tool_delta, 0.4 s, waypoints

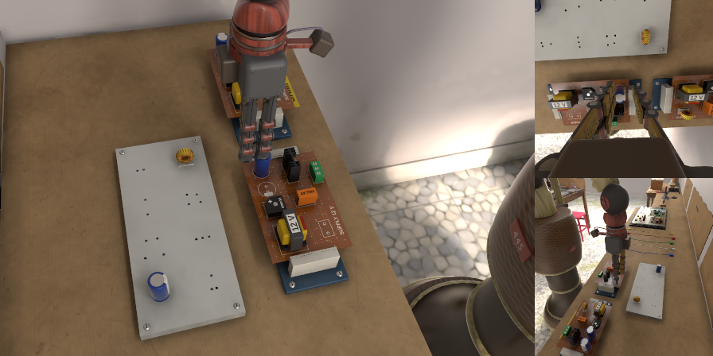R 13 564 491, -1 100 1, -25 -1 97, 31. Camera 676, 5 80 60, 100 -7 0

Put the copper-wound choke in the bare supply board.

R581543506500500500497
